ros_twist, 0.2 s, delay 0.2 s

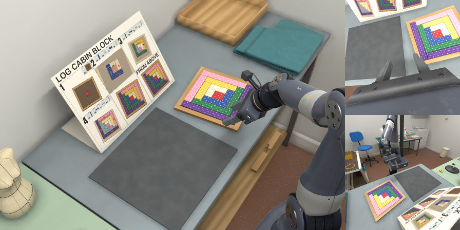R 413 -152 138, 61 14 -78, 23 -97 0, 60. Base. Camera 9 586 1083, 43 -49 -75, -76 -64 -2

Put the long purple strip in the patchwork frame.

twist: {linear: {x: 0.000, y: 0.005, z: -0.001}, angular: {x: 0.00, y: -0.02, z: -0.01}}
gripper: {position: 0.060}
cmd_vel: {linear: {x: 0.000, y: 0.000}, angular: {z: 0.00}}
